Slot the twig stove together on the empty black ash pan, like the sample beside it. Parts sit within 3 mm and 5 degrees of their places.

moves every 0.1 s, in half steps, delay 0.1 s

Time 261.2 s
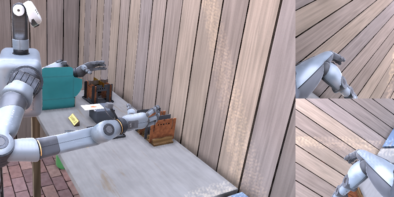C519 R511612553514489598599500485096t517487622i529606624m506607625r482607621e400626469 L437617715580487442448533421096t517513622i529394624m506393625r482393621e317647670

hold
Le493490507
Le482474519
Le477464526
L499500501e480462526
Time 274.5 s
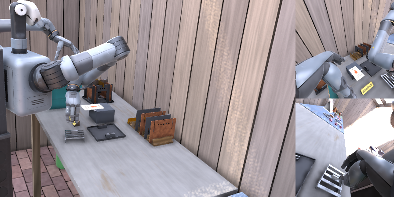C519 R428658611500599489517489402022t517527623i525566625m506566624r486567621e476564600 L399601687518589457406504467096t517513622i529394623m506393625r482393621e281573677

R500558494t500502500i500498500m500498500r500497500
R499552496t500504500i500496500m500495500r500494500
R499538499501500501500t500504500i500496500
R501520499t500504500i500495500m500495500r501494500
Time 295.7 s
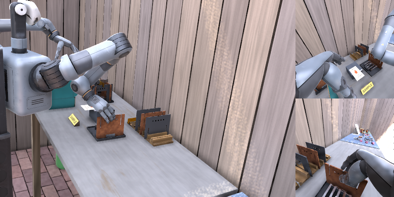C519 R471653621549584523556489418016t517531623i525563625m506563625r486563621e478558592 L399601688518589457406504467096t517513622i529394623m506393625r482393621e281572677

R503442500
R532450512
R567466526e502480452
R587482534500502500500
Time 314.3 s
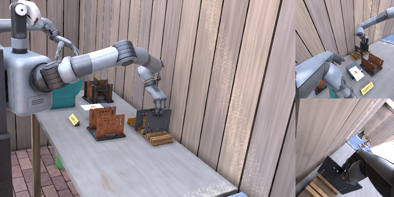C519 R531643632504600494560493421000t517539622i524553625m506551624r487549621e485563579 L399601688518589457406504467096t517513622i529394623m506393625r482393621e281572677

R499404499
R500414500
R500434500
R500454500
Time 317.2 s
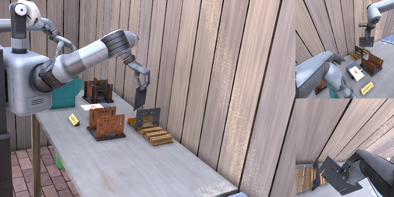C519 R505615635507600500598493482000t517539623i524553625m506551624r487548621e479550554 L399601688518589457406504467096t517513622i529394623m506393625r482393621e281572677

R454498506503464500500
R456498505501464501500
R455500503500464500500
R456502505500464500500e496504474
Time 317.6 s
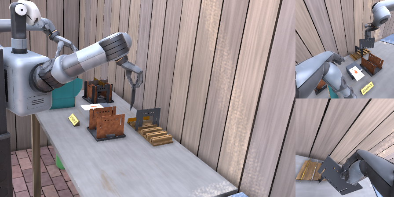C519 R496615637507600503599492510000t517539623i524553625m506551624r487548621e478552546 L399601688518589457406504467096t517513622i529394623m506393625r482393621e281572677

R456502505501464501500e493504474
R454502506501464501500e496510474
R453506505500464500500
R456508505500464500500
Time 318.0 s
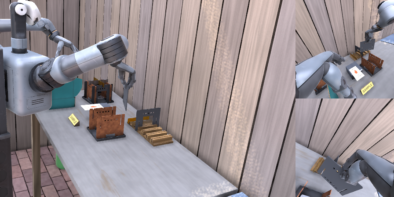C519 R486616638507600505593492537000t517539623i524553625m506551624r487548621e477553541 L399601688518589457406504467096t517513622i529394623m506393625r482393621e281572677

R459510505501466501500
R463514504501470501500
R472518501500478500500
R482518500500486500500
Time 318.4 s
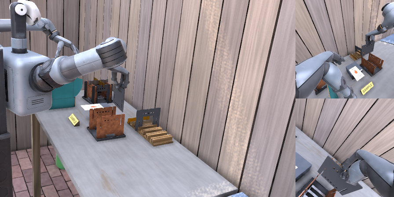C519 R478619639505600507581492558000t517539623i524553625m506551624r487548621e477556537 L399601688518589457406504467096t517513622i529394623m506393625r482393621e281572677

R490510501501492501500
hold
hold
hold
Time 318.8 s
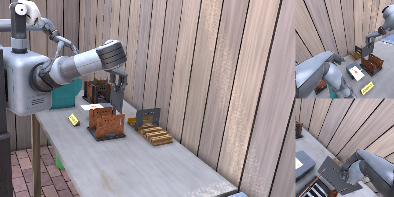C519 R476621640505600508578492562000t517539623i524553625m506551624r487548621e477557536 L399601688518589457406504467096t517513622i529394623m506393625r482393621e281572677

hold
hold
hold
R500498500
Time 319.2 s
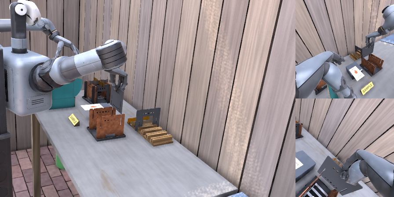C519 R476621640504600508578492562000t517539623i524553625m506551624r487548621e477557536 L399601688518589457406504467096t517513622i529394623m506393625r482393621e281572677

hold
Rt505534482i498474486m500494497r500494497
R500496500500500497500
hold
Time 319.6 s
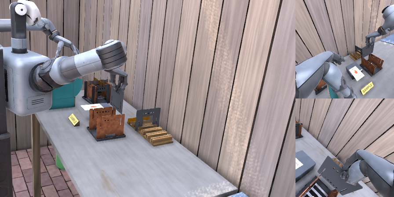C519 R476622640505600508578492561000t517539623i524553625m506551624r487549621e477557536 L399601688518589457406504467096t517513622i529394623m506393625r482393621e281572677

hold
R501500499503500500500
R503502497503498500500
R502504496
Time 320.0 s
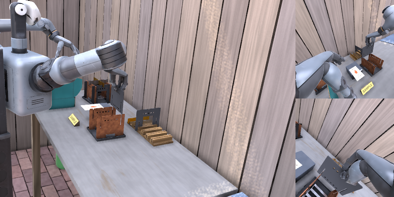C519 R476622640506599509578490561000t517539623i524553625m506551624r487549621e477558536 L399601688518589457406504467096t517513622i529394623m506393625r482393621e281572677

R500506497
R499506499
R499506501
R499510501
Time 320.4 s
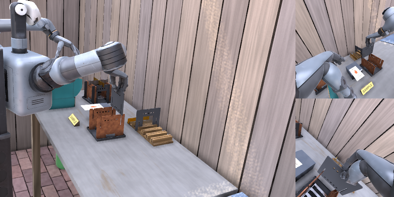C519 R477624639506599509578490562000t517539623i524553625m506551624r487549621e477558535 L399601688518589457406504467096t517513622i529394623m506393625r482393621e281572677

R499510499
R499508499
hold
hold
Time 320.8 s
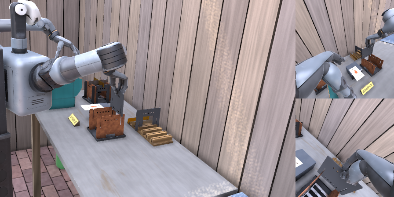C519 R477626639506599509578490562000t517539623i524553625m506551624r487549621e478558536 L399601688518589457406504467096t517513622i529394623m506393625r482393621e281572677

hold
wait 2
R499504499
R499514499501502499500
R499524499
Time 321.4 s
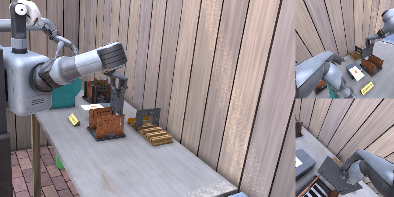C519 R477626639506599509578490562000t517539623i524553625m506551624r487549621e478558536 L399601688518589457406504467096t517513622i529394623m506393625r482393621e281572677

R500530500
R500532500
R500532500e502494514
R500526500
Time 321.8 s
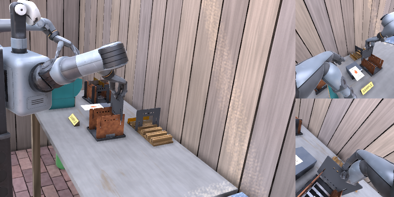C519 R477632639506599510578489561000t517539623i524553625m506551624r487549621e479558538 L399601688518589457406504467096t517513622i529394623m506393625r482393621e281572677

R500520500
R500514500
R503510500
R503508500
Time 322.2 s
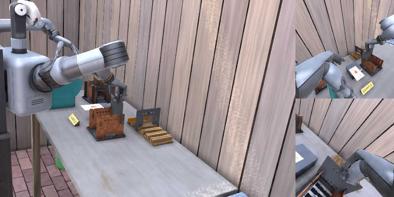C519 R477637640506599509578489561000t517539623i524553625m506551624r487549621e479558541 L399601688519589457406504467096t517513622i529394623m506393625r482393621e281572677

R501508501
R501508501
R501508501
R500510500
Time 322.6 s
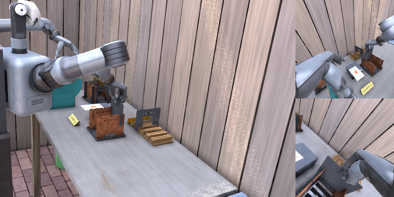C519 R477639640506599510578489561000t517539623i524553625m506551624r487549621e480558542 L399601688518589457406504467096t517513622i529394623m506393625r482393621e281572677

R501514499
R501516499500500503500
hold
R500512500499500501500
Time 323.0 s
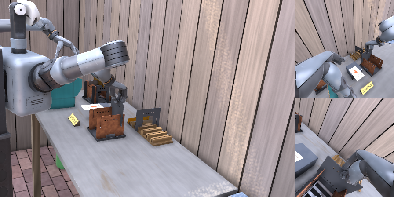C519 R477639640506599510578489561000t517539623i524553625m506551624r487549621e480558542 L399601687519589457406504467096t517513622i529394623m506393625r482393621e281572677

hold
hold
hold
hold
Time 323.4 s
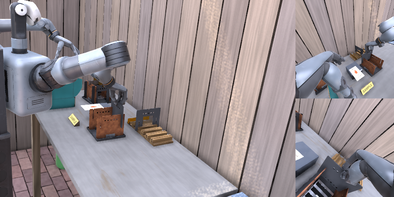C519 R477641640506599509579490561000t517539623i524553625m506551624r487549621e480558543 L399601688518589457406504467096t517513622i529394623m506393625r482393621e281572677

hold
R500510500
R499524501
R497534500
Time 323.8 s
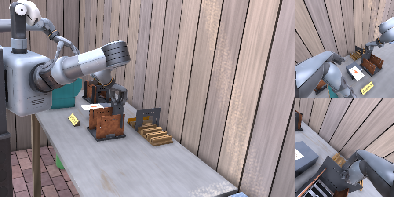C519 R477643640506599510579489561000t517539623i524553625m506551624r487549621e481558543 L399601687518589457406504467096t517513622i529394623m506393625r482393621e281572677

R500536500
R500534500i498473485m500495498
R499534499
R497538500
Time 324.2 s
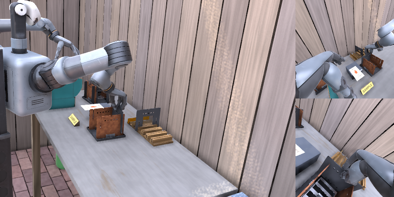C519 R477649640506599510579489561000t516539623i524553625m506552624r487549621e482559548 L399601687518589457406504467096t517513622i529394623m506393625r482393621e281572677

R500536500e507502529
R499524499
Rt506535481i498477488m500491494r500495498
hold
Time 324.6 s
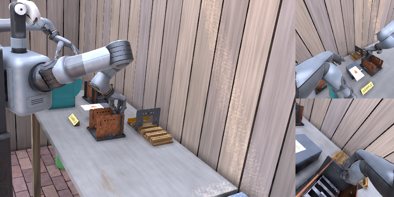C519 R477654640506599510579489561000t516539622i524553625m506552624r487549621e484559552 L399601687519589457406504467096t517513622i529394623m506393625r482393621e281572677

hold
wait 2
R500504500
R500502500t504527487i499482491m500493496r500495498
R499500501499500501500t501510497i499494498m500498499r500498499
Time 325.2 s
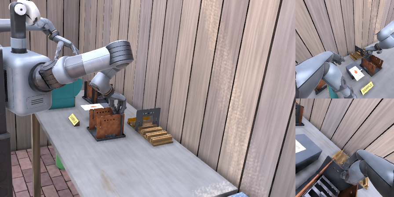C519 R477654640506599510579489561000t517540622i524553625m506552624r487549621e483559552 L399601687519589457406504467096t517513622i529394623m506393625r482393621e281572677

Rt500499500i500501500m500501500r500501500
Rt500499500i500501500m500501500r500501500
Rt500499500i500501500m500502500r500502500
Rt500498500i500502500m500502500r500502500
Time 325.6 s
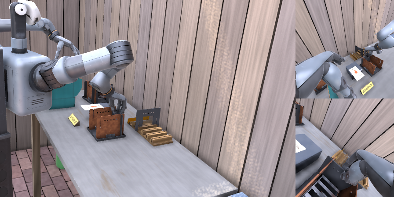C519 R477654640506599509579490561000t516537623i524556625m506553624r487550621e483559552 L399601688518589457406504467096t517513622i529394623m506393625r482393621e281572677

Rt500495500i501507500m500506500r499507500
Rt500492500i501510499m500508500r499508500
Rt500495500i501506499r499508499
Ri500501499r499507500
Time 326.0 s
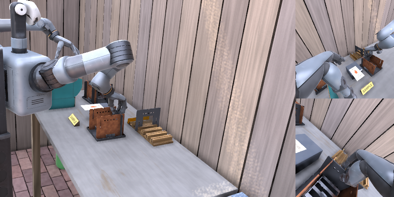C519 R477654640505599509579490561011t516533623i525562625m506559624r487556621e483559552 L399601688518589457406504467096t517513622i529394623m506393625r482393621e281572677

Ri500499500
Rr500502500
hold
Rt500500501
hold
R500498500
R500484500
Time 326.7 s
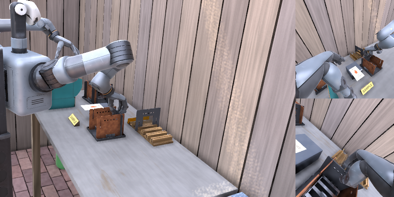C519 R477654640506599509579490561016t516530624i525563625m506562624r486563621e483559552 L399601688518589457406504467096t517513622i529394623m506393625r482393621e281572677

R503468500
R507454502499506501500
R514448504496514501500
R522460507494524503500
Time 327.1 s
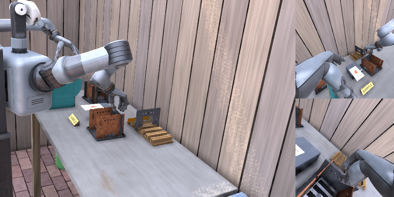C519 R478647640505599509580490560016t516530624i525563625m506562624r486563621e482558548 L399601688518589457406504467096t517513622i529394623m506393625r482393621e281572677

R532474512493532501500
R535482515493536501500
R535486515493536501500
R533488513491536502500e498484548
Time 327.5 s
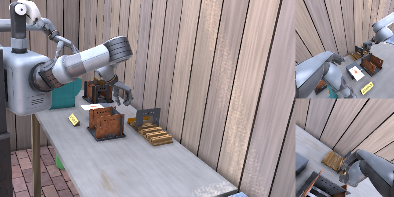C519 R484641642505600503591494541016t516530624i525563625m506562624r486563621e482555553 L399601688518589457406504467096t517513622i529394623m506393625r482393621e281572677

R533490510491534502500e495486548
R533492510493534501500
R535492512493536501500
R535494515493536501500
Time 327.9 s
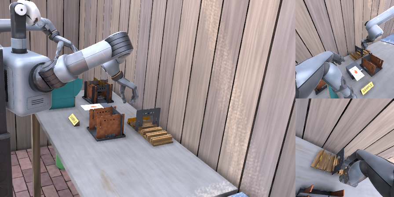C519 R491638645503600496599498516016t516530624i525563625m506562624r486563621e481552564 L399601688519589457406504467096t517513622i529394623m506393625r482393621e281572677

R535496515493534501500
R535496512493534501500
R533496510493534501500
R533496510493536501500
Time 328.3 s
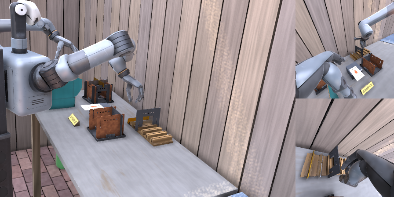C519 R498637647499599490599500489016t516530624i525563625m506562624r486563621e481553574 L399601688518589457406504467096t517513622i529394623m506393625r482393621e281572677

R535496512493536501500
R535498512494534503500
R535500512494534503500
R535502512493534501500
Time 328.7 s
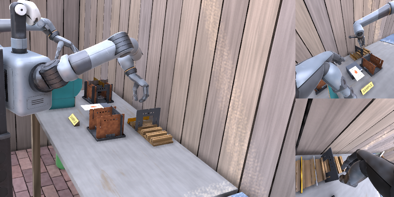C519 R505637650493599485593501463016t516530624i525563625m506562624r486563621e481556583 L399601688518589457406504467096t517513622i529394623m506393625r482393621e281572677

R535502512493534501500
R535502512493536501500
R535504512493534501500
R533506510493532501500
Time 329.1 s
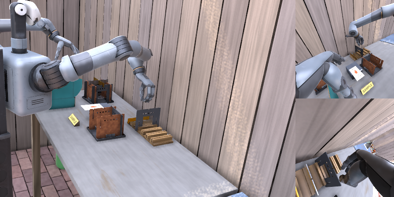C519 R513637652487598482579500439016t516530624i525563625m506562624r486563621e480563593 L399601688518589457406504467096t517513622i529394623m506393625r482393621e281572677

R529506509493530501500
R522504507496522501500
R514504504497514500500
R507500502499508499500
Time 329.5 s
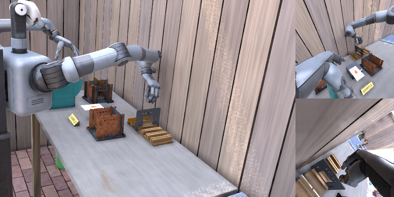C519 R519638654481596481565497424016t516530624i525563625m506562624r486563621e477571603 L399601688518589457406504467096t517513622i529394623m506393625r482393621e281572677

hold
hold
hold
hold
R499514499
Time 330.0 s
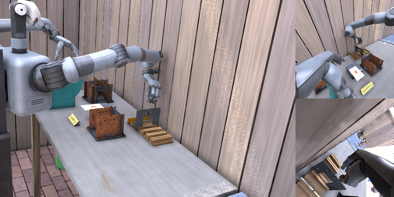C519 R520638654481596481562497421016t516530624i525563625m506562624r486563621e477573605 L399601688518589457406504467096t517513622i529394623m506393625r482393621e281572677

R497530497
R497546497
R497556497t501504500i500497500m500498500r500498500
R497550497t501506500i500495500m500496500r500495500
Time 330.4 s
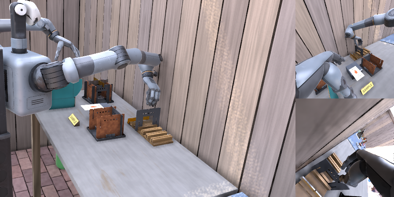C519 R519644654481596481562497421016t516530624i525563625m506562624r486563621e477575605 L399601688518589457406504467096t517513622i529394623m506393625r482393621e281572677

R497536497t500506500m500496500
R497518497t500506500i500495500m500496500r500495500
R499506499t500505500i500495500m500496500r500495500
Rt500505500i500495500m500496500r500495500
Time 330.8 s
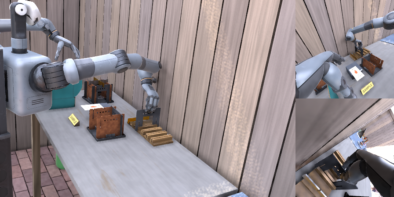C519 R519652653481596481562496421005t517537624i524558625m506558624r486558621e478579605 L399601688518589457406504467096t517513622i529394623m506393625r482393621e281572677

R500500500501500501500t500501499i500499499m500495500r500495500
Rt500503499i500498499m500501500r500496500
Rt502517493i499490496m500497498r500496500
Rt504531486i499483493m500494496
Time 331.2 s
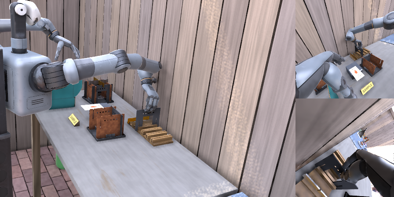C519 R519653653481596482562497421001t517538624i524556625m506554625r487552621e478579605 L399601688518589457406504467096t517513622i529394623m506393625r482393621e281572677

Rt506539478i498477489m500490494r501493497
Rt506537479m500490495r501492496
Rr501491496
Rr501492496
hold
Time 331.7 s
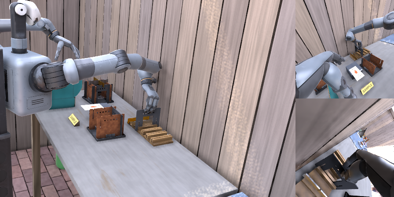C519 R519653653481596482562497421000t516541623i524555625m506554624r487551622e478579605 L399601688518589457406504467096t517513622i529394623m506393625r482393621e281572677

R500496500
R500486500
R500472500
R499454499
R499438499e495464494
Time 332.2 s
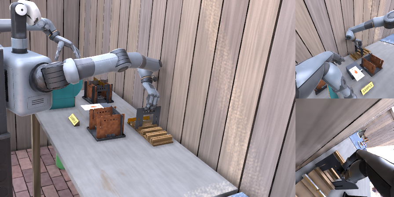C519 R519649654480596481562497422000t516541623i524555625m506554624r487551621e478578605 L399601688518589457406504467096t517513622i529394623m506393625r482393621e281572677

R500418500
R500406500
R500406500
R499416499
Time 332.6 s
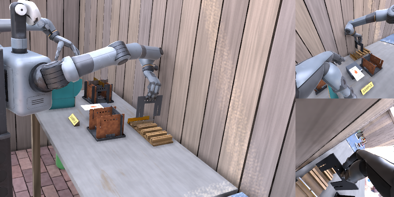C519 R519631653481596482562498421000t516542623i524556625m506554624r487551621e477569603 L399601688518589457406504467096t517513622i529394623m506393625r482393621e281572677

R499434499499502499500
R500456500
R499478501
hold
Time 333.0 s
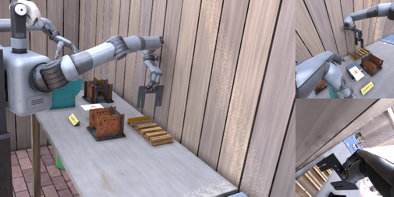C519 R519619653481596481561497421000t516542623i524556625m506554624r487551621e475564602 L399601688518589457406504467096t517513622i529394623m506393625r482393621e281572677

R500498500
hold
hold
hold
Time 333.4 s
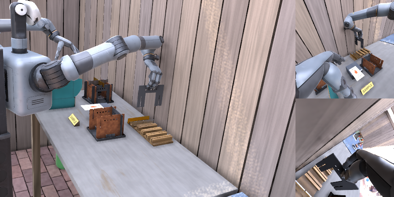C519 R519619653481596481561497421000t516542623i524556625m506554624r487551621e475564603 L399601688518589457406504467096t517513622i529394623m506393625r482393621e281572677

hold
R492496497500494500500t507536480i498476488
R482494492500486500500
R468490486501478501500
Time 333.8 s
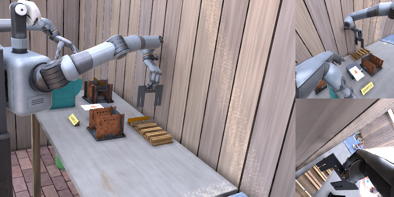C519 R518619653482596481564497423000t517541623i524556625m506553624r487551621e475563602 L399601688518589457406504467096t517513622i529394623m506393625r482393621e281572677

R457488482501472501500
R449488479500466500500
R446488479500464500500
R444490480501464501500
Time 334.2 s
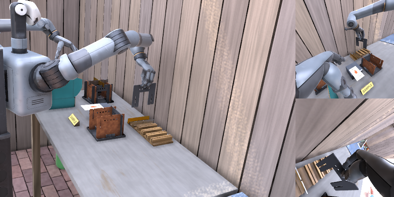C519 R509617649487597478580497440000t517541623i524556625m506553624r487550621e476555592 L399601688518589457406504467096t517513622i529394623m506393625r482393621e281572677

R444492480501464501500e495468453
R446494479500464500500
R446492479500464500500
R447494480500464500500
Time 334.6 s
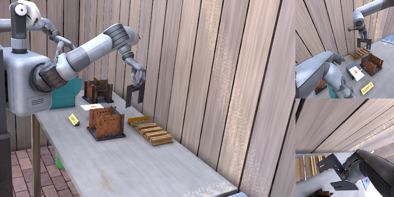C519 R497616645494597476593497464000t517541623i524556625m506553624r487550621e476548580 L399601688518589457406504467096t517513622i529394623m506393625r482393621e281572677

R446496479499464501500
R446496479500464503500
R444496480501464501500
R446498479500464500500
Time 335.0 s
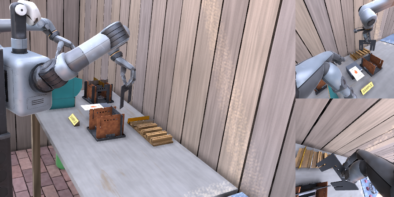C519 R485615640500597476600497491000t517541623i524556625m506553624r487550621e476545571 L399601688518588457406504467096t517513622i529394623m506393625r482393621e281572677

R446500479500464500500
R446500479500464500500
R445502477501464501500
R446504479500464503500e496496466
